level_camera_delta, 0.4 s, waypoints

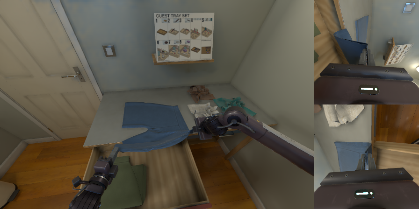R 229 545 360, -9 87 48, 16 49 -86, 8. L -197 508 218, 11 28 96, 3 -96 28, 3. Base. Head 0 43. Camera 1456, 0 68 73, 100 0 0

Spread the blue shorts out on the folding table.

R498491509499500500496 L500485516500500500498 B500500500
